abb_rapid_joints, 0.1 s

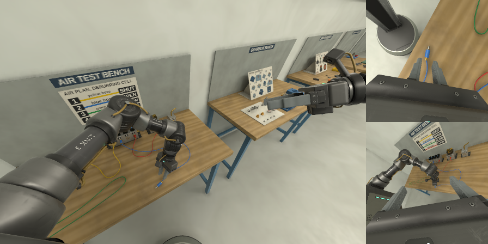R joints 77 60 -31 123 -66 29 -57, 455 -204 547, 21 88 -44, 82 -40 -41, 110. L joints 86 3 -126 83 -72 18 131, 434 154 76, -34 25 -91, 60 80 0, 26. Torso joints 893. Base. Camera 134 9 737, 75 8 -66, 11 -99 0
T_ROB_R: MoveAbsJ [76.9,59.8,-31.3,122.6,-65.5,29.2,-56.7], vmax, fine, tool0;
T_ROB_R: g_MoveTo 110.0;
T_ROB_L: MoveAbsJ [86.2,3.3,-125.8,83.0,-72.5,17.6,131.0], vmax, fine, tool0;
T_ROB_L: g_MoveTo 26.5;
Set_torso [892.8];
Set_base [0.0,0.0,0.0];

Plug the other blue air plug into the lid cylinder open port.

T_ROB_R: MoveAbsJ [76.9,59.7,-31.4,122.6,-65.6,29.1,-56.7], vmax, fine, tool0;
T_ROB_L: MoveAbsJ [82.8,3.9,-127.1,81.8,-70.7,14.7,130.4], vmax, fine, tool0;
Set_base [0.3,0.0,0.0];
